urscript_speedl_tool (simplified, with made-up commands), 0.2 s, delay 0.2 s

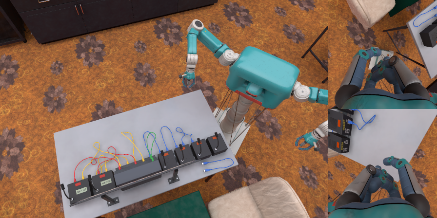R 191 1368 908, -6 91 -41, 13 42 90, 0, tips 0 18 95, 11 0 123, 0 -16 67, -12 0 123. L 876 1369 456, -35 91 -22, -78 -41 -47, 0, tips 0 -18 95, 12 0 123, 0 16 67, -12 0 123. Base. Camera 1659, 1 88 47, 100 -1 0

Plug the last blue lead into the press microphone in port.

right: speedl(in_tool([0.000, 0.000, 0.000, 0.00, 0.00, 0.00]), a=5)
right: rq_move(255)
right: set_thumb([0.000, 0.000, 0.000])
right: set_index([0.000, 0.000, 0.000])
right: set_middle([0.000, 0.000, 0.000])
right: set_ring([0.000, 0.000, 0.000])
left: speedl(in_tool([0.000, 0.000, 0.000, 0.00, 0.00, 0.00]), a=5)
left: rq_move(255)
left: set_thumb([0.000, 0.000, 0.000])
left: set_index([0.000, 0.000, 0.000])
left: set_middle([0.000, 0.000, 0.000])
left: set_ring([0.000, 0.000, 0.000])
set_base([0.028, 0.011, -0.44])
